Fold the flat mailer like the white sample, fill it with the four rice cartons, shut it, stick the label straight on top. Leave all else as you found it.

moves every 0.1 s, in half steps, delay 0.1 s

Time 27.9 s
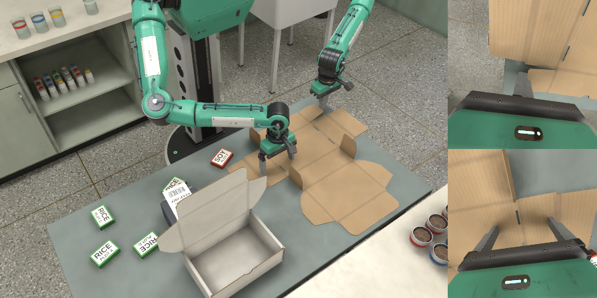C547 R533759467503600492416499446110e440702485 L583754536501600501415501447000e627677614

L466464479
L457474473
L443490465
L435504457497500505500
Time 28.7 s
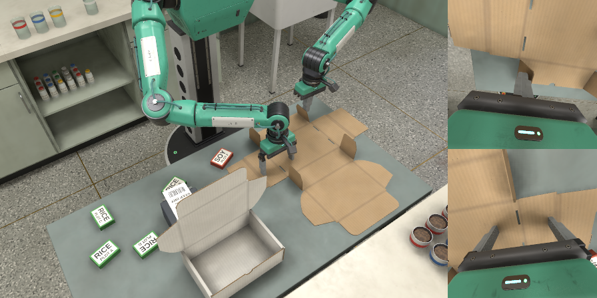C547 R533759467503600492416499446110e440702485 L564748524494600496416492447000e622678600

L474548483489502518500e493540512
L486540489491500513500e499528517
L496524495494500508500
L502502499499500502500
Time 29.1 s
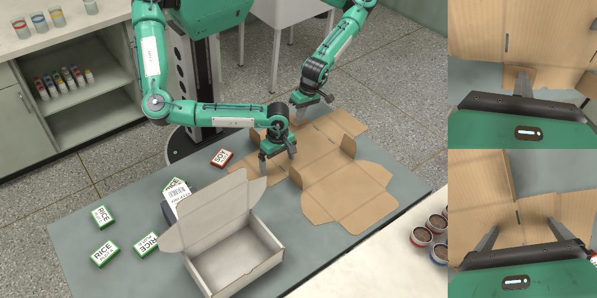C547 R533759467503600492416499446110e440702485 L558757520481597488417478448000e620686601

L510464505505500494500
L518424511509500487500
L525404522511500482500
L524414537511500482500e514440498
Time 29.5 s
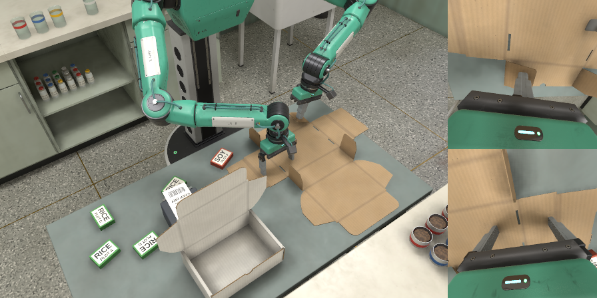C547 R533759467503600492416499446110e440702485 L560750521484598490417481448000e621682601

L506454563511500482500e514462511
L487502581512500484500e508490514
L483550570509500489500e501514510
L489574541506500492500e495532504
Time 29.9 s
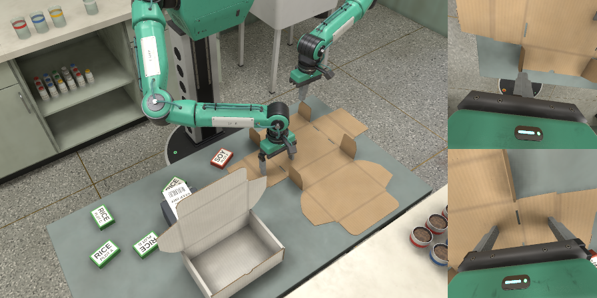C547 R533759467504600492416499446110e440702485 L561740534497600498415496447000e624674603

L495564518e492532500
L497538505e496518501
L499516498
hold
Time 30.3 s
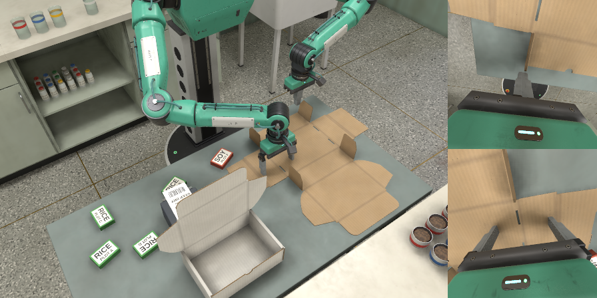C547 R533759467503600492416499446110e440702485 L559752540500600500415500447000e623679604

hold
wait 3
L501500498
hold
hold
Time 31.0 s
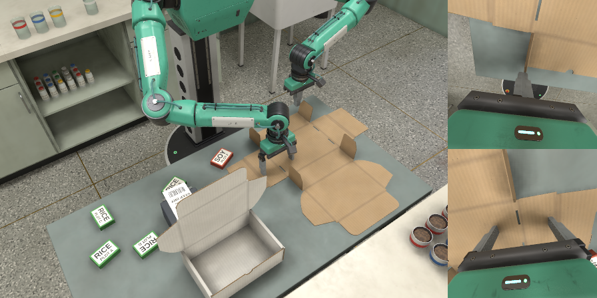C547 R533759467503600492416499446110e440702485 L559753539500600500415500447000e623679604

hold
L507500489
L513498481
L513490481
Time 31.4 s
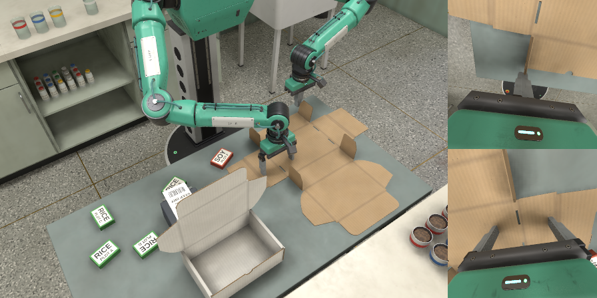C547 R533759467503600492416499446110e440702485 L560752538500600500415500447000e623679604

L509482483
L511478480
L512476478
L515472473
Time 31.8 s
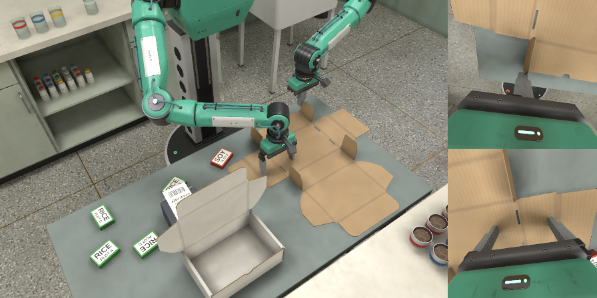C547 R534759467504600492415499447110e440702485 L562749535500600501415500447000e623678603

L519470465
L523472460
L527478457
L528486454
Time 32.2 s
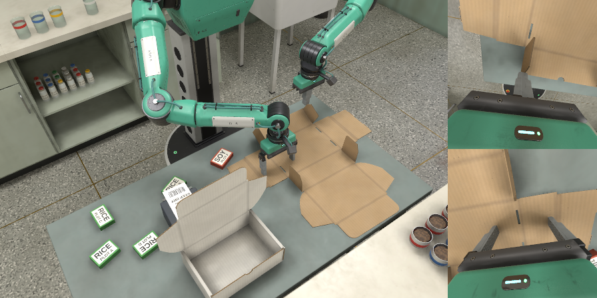C547 R534759467504600491415499448110e440702486 L566742529500600501415500447000e623675601

L527492452
L527500452e492492480
R495534504501496498500 L527508452e489496476
R494534502489496491500 L526516455e490502480
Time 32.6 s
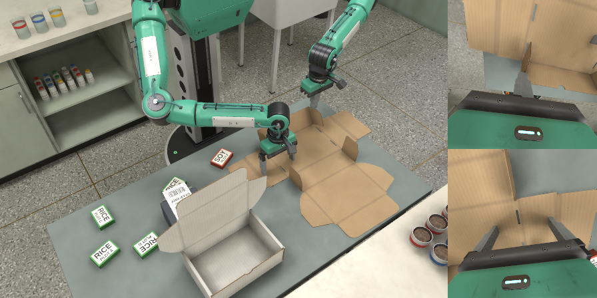C547 R534759467504600491415499448110e440702486 L572740520500600500415500447000e622673597

R494534502478496484500 L523522460
R496534499471496480500 L515518475
R496534499471496480500
R496534499471496480500
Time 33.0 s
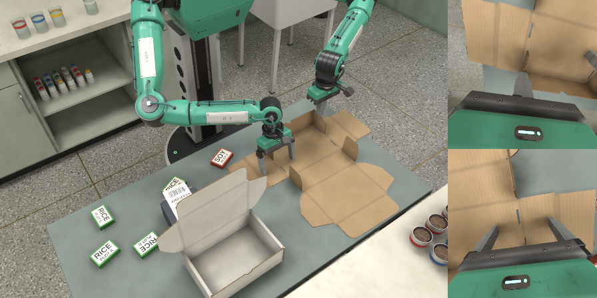C547 R534759467515595473415499448110e434704486 L575742513500600500415500447000e620673593

R495534497476496482500 L503506495
R495534497486496489500 L517486472498500499500
L533464444495500497500
R496536499 L544468424493500496500
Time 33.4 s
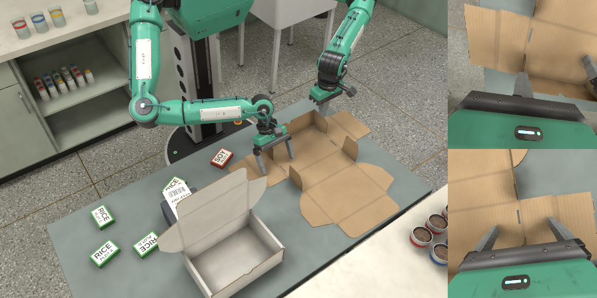C547 R534758467524588459415499448110e428707487 L578740509501600499415500447000e619672592

L552486416492500494500e478486461
L555496411492500494500
L556496410493500496500
L556498410493500496500
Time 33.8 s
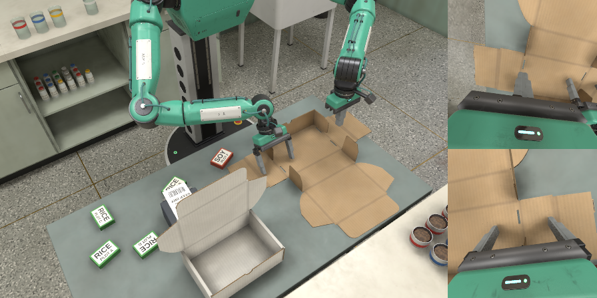C547 R534758467524588459415499448110e428707487 L589736491504600494415500447000e615670584

L555500411493500496500
L550516416494500495500
L545536426494500495500e438516441
L529568452e445530456
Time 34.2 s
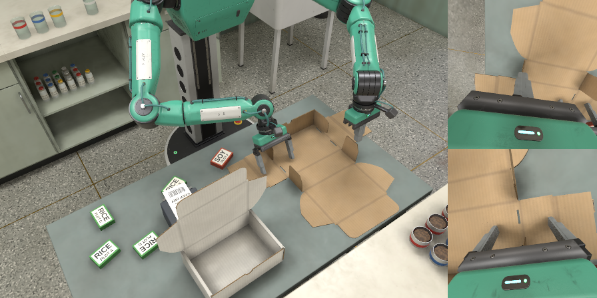C547 R534758467524588459415499448110e428707487 L601738473506599490415500447000e605671572

L513588480e459540475
L499570502
L491530513
L487502519497500497500
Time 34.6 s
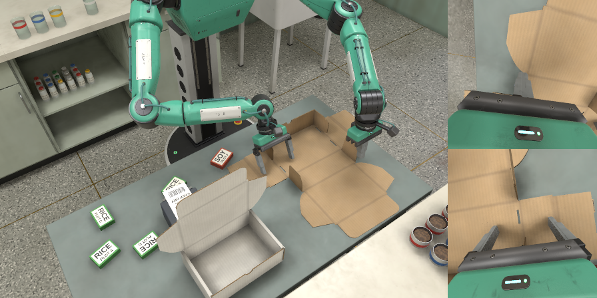C547 R534758467524588460415499447109e428707487 L604751469507599488415500447000e597677566

L485494519497500497500
L487486519495500497500
L488484516495500497500
L485480519495500497500
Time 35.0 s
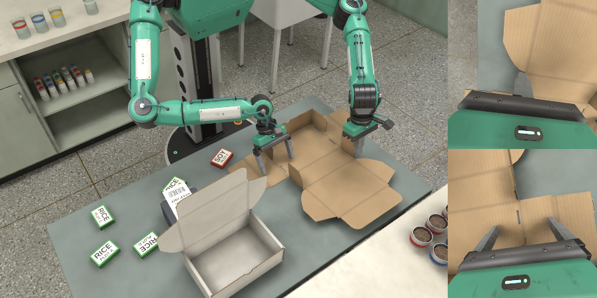C547 R534758467525588460416499446109e427707487 L602749473510598484415500447000e602676571

L482478522495500497500
R495536497499502498500 L479478527495500497500
L478482530494500495500
L478484532494500495500
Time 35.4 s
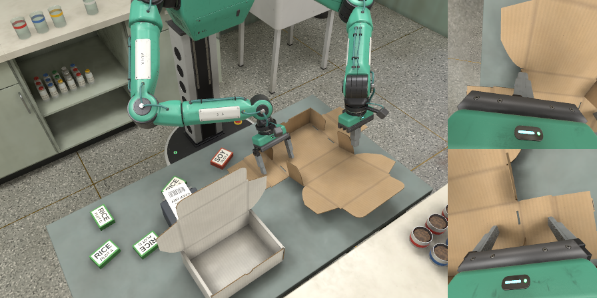C547 R534758467525588460417499445109e427707487 L599743477513597479415500447000e608674577

L480490531495500497500e522488525
L484500522
hold
L494512508
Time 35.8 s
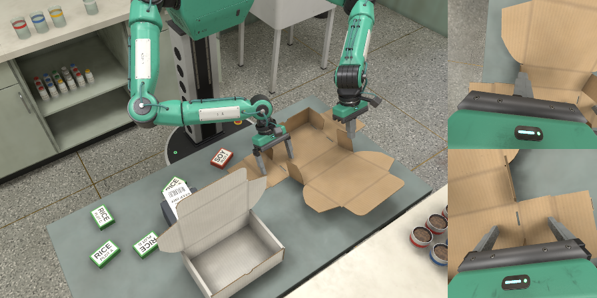C547 R534758467526588460417499445109e427707487 L596740481516595474415500447000e613671582

hold
L494510508502500501500
R497542497 L491506513502496499500
R497546497 L487502519502492499500
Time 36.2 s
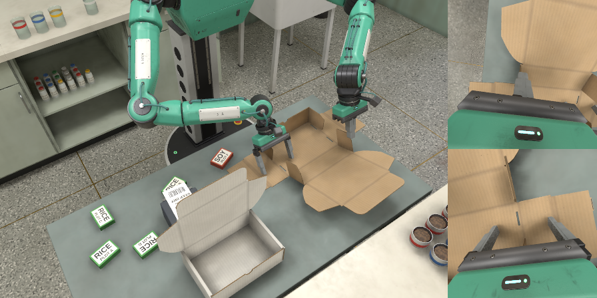C547 R534758467526588460417499445109e427707487 L596739481516595474416500446000e613671583

L483502526502492501500
L478504532
L475506535
L474510537502500499500
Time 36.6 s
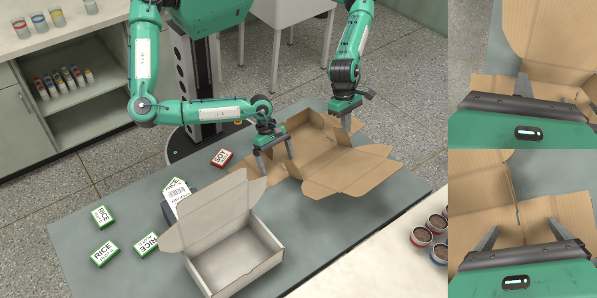C547 R534758467526588460417499445109e427707487 L592737486518595474418500443000e615670585

L474514537499500498500
L474520537497500497500
L475524537494500495500e513506523
L478526532494500495500
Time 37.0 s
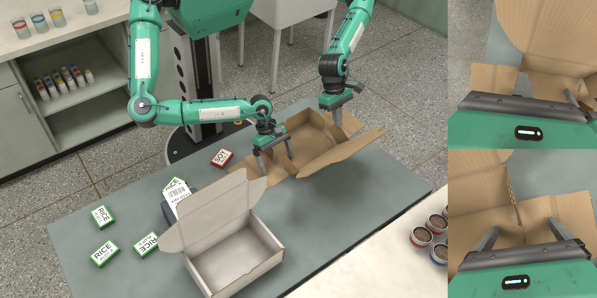C547 R534758467526588460417499445109e427707487 L587738494520593471418500443000e618670590

L487522519
hold
hold
hold
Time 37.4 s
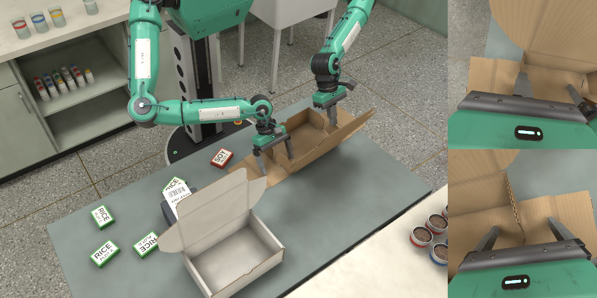C547 R534758467526588460417499445109e427707487 L584739497522592468418500443000e619671592

L494518508498500499500
L489526518494500495500
L487532520494500495500
R499544496499502498500 L488530516497500497500
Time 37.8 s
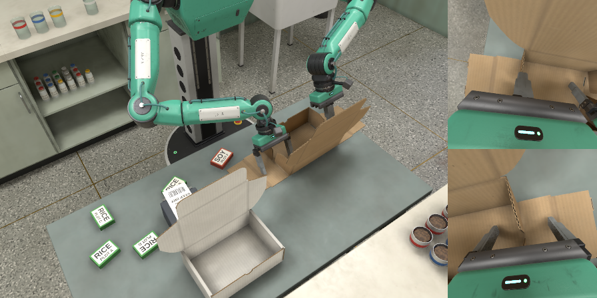C547 R534758467526588460417499445109e427707487 L583741500524591466418500443000e620672593

R501522496493498492500 L495522510497500497500
R505502494486494488500
R505498496486494489500 L504510499
R501498502491496492500
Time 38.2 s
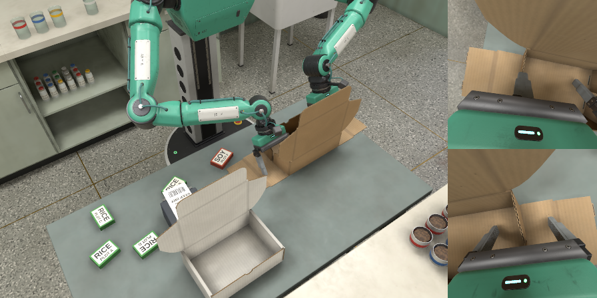C547 R535758466530585456418499443110e426707487 L582744501525590464418500443000e620674595

R497500505496498495460
R497502503497500497460e496496499
R497504503498500499460
R497504503499500498460
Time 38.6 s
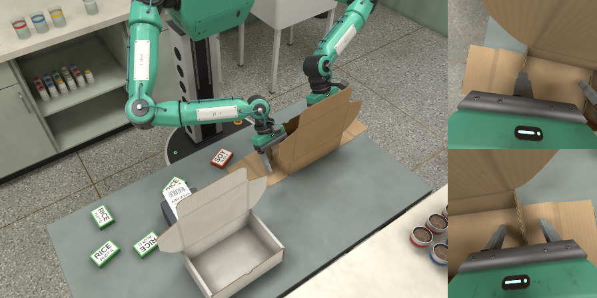C547 R535757466532583455418500442065e425707487 L582744501525590464418500443000e620674595

R497504503499500498460
R499506502498500499464
R499506502
hold
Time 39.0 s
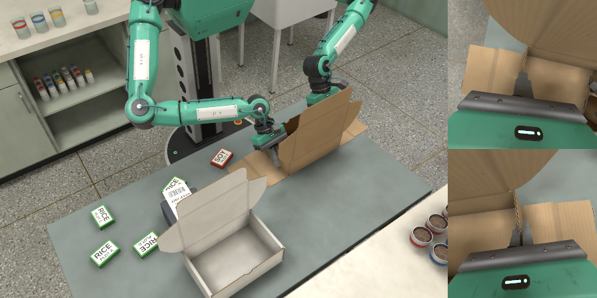C547 R535757466531583454418499443003e425706487 L582744501525590464418500443000e620674595

L498500501
R499514502 L494490502
R499518502 L494476508502500501500
R499520502 L518468532511500507500
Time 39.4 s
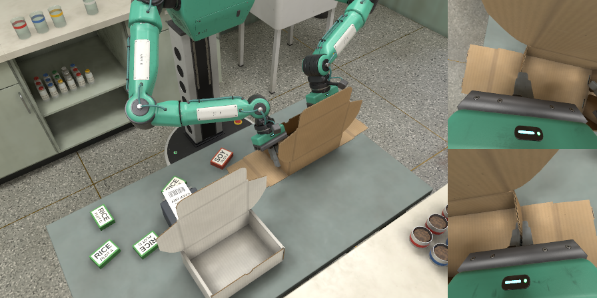C547 R535757466531583454418499443003e425707487 L581743502525590464418500443000e620674595

L550472556519500513500e530468552
L573482570524500516500e535468569
L581496574524500518500e530484570
R499520502499498498500 L580514572524500518500e525492568
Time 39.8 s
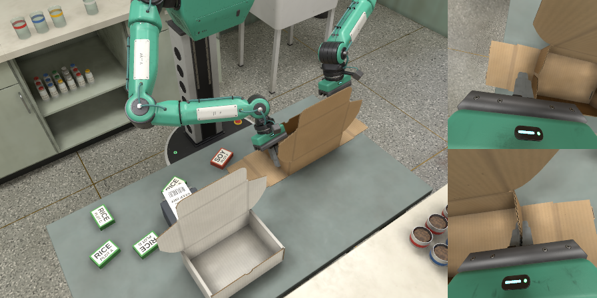C547 R535757466531583454418499443003e425707487 L592738514516596477418501443000e626668605

L577530569526500517500
L572546566525500515500
L564556560523500514500
L544548541516500510500
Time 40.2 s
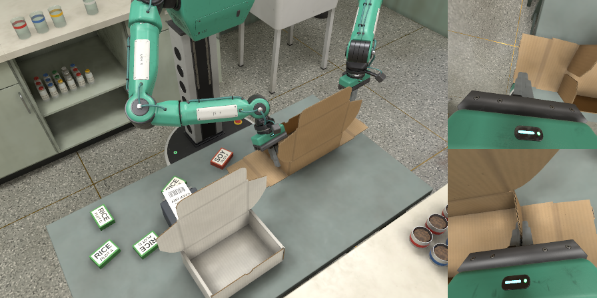C547 R535757466531583454418499443002e425707487 L608746529504600495418500443000e630668617

L520530519
L506514507502500501500
hold
hold
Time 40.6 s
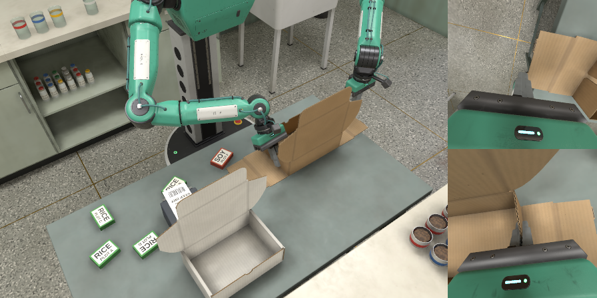C547 R535757466531583454418499443002e425707487 L613752533500600500418500443000e630671621

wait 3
L498498499
hold
L498498501
hold
hold
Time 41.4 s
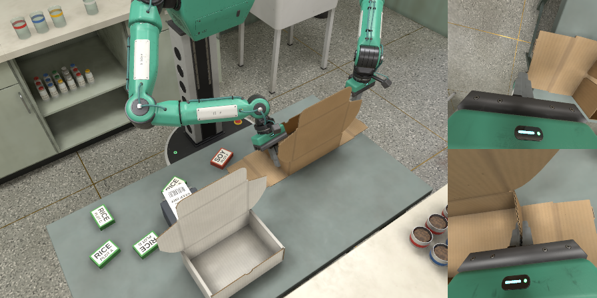C547 R535757466531583454418499443002e425707487 L612751533500600500418500443000e630671620

L507528483
L514554469
L510550476e488520468
L501524489
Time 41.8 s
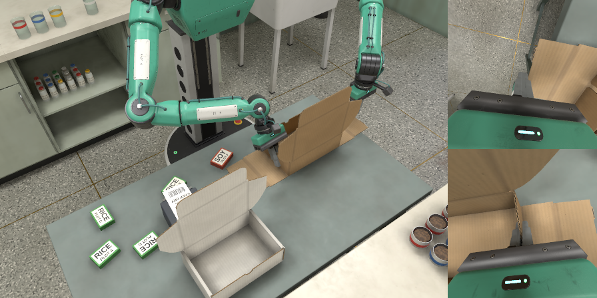C547 R535757466531583454418499443002e425707487 L614759529500600500418500443000e629674617

L492506494
L486502494
L488500493
L493496496
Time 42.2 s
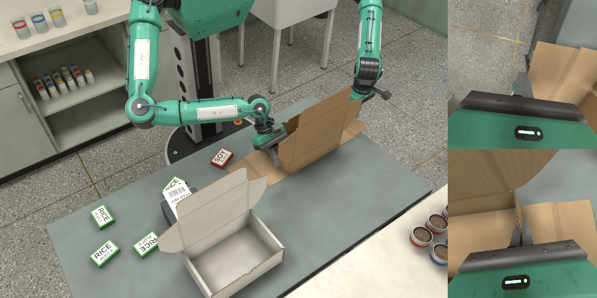C547 R535757466531583454418499443002e425707487 L614761528500600500418501443000e628675615

L490482495498504501500
L490466495498508501500
L485460492
L483460491499502502500
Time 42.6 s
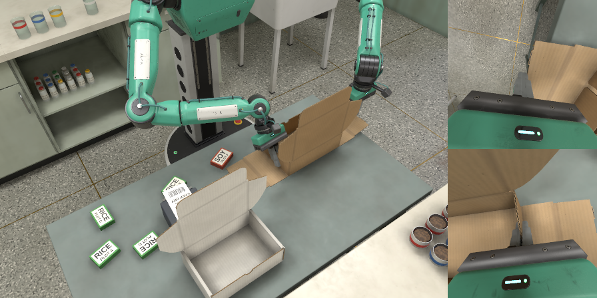C547 R535757466531583454418499443002e425707487 L613756528501600500416501446000e628674615

L480462487495502510500
L476464484489502518500
L473474481484500524500
L471482481483500526540
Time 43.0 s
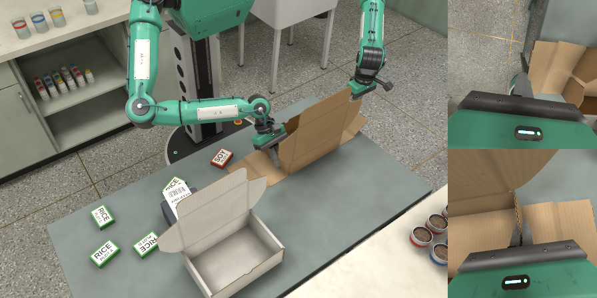C547 R535757466531583454418499443002e425707487 L610749526493600495416491446000e629672617

L480492487489500518540
L488498493496502507540
L493500496498502501537
L495500497500500500500e500492492
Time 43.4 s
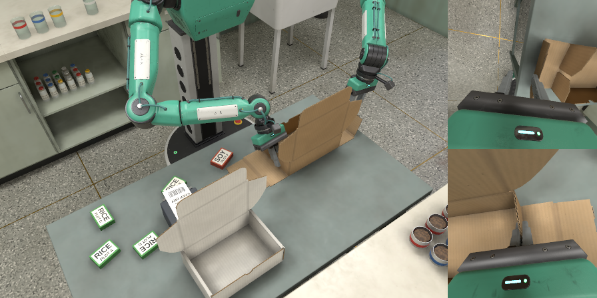C547 R535757466531583454418499443002e425707487 L607747524483598489417479448052e629673619

Le500492492
L495502497
L485516492
L477528486
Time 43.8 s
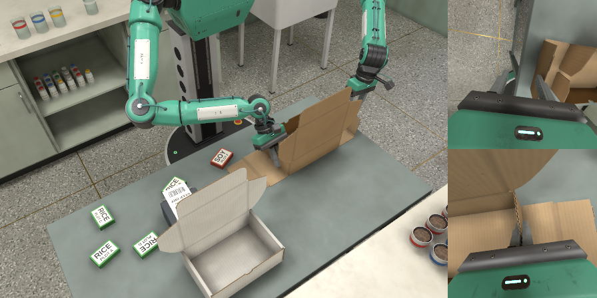C547 R535757466531583454418499443002e425707487 L606748523483598489417479447060e629672619

L483536491
L495534497
L493506498493498496500
L483474493485496492500
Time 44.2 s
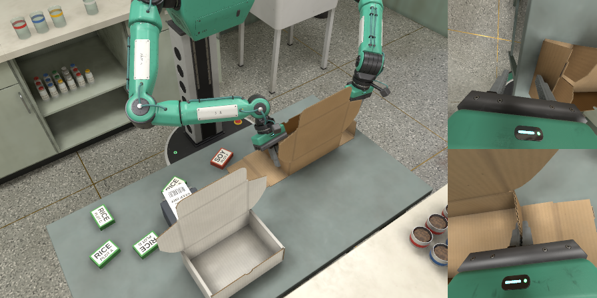C547 R535757466531583454418499443002e425707487 L604754522483598488418479447060e628675617

L475456485483496491500
L470456482483496491500
L464462477481496493500
L461466476481496493500
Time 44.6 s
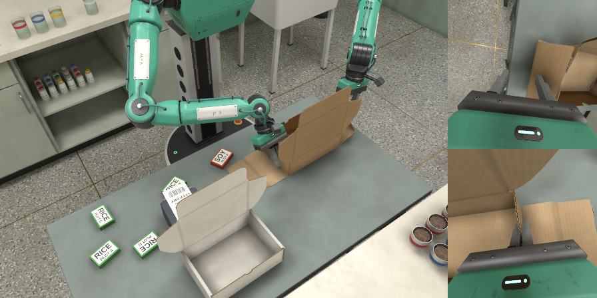C547 R535757466532583454418499442002e425707487 L599746519490596475418478448060e629673620

L459472475481496491500
L456478471481496491500
L453486470481496493500e494506479
L453494470483494493500e492506473
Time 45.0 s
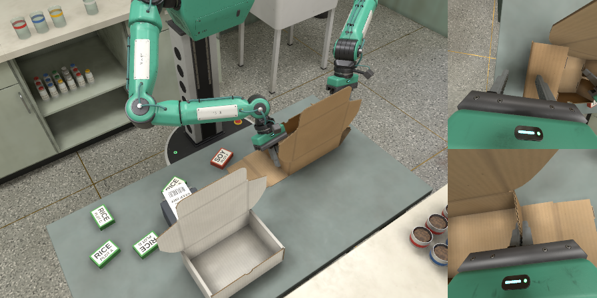C547 R535757466531583454418499442002e425707487 L591741514497592461418476448060e629673619

L454502472484496490500
L454508472486496489500
L454514472490496488500
L458516471493496485483
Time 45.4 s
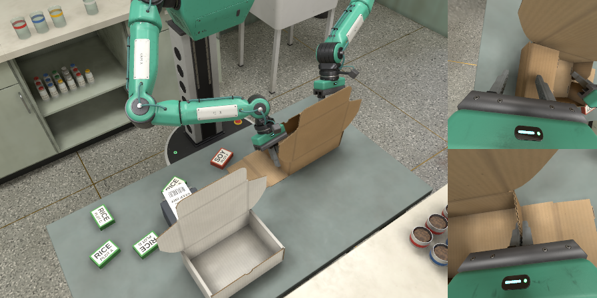C547 R535757466531583454418499442002e425706487 L581741507505587451418475448060e627676613

L472516477501498481500
L487516485508500477500
L501526489513500475500e478498446
L506538492516500476500e476500449
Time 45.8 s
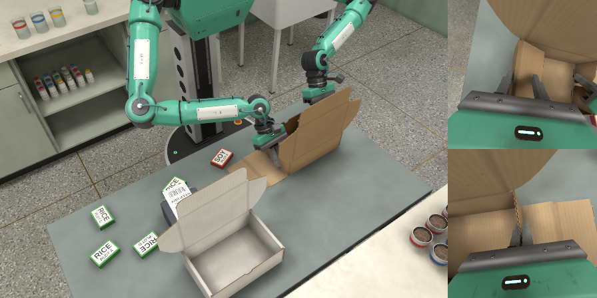C547 R535757466531583454418499442002e425707487 L576744503518586452416488447043e623679603

L510542493512500484500e481508464
L513542494508500491492
L516532497
L516518504501500498478
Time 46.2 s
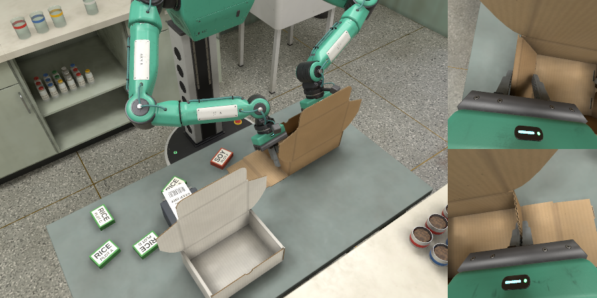C547 R535757466531583454418499442002e425707487 L578752501527587458415500447036e619680595

L514508506
L512506507
L512506507
L512506507501500498490
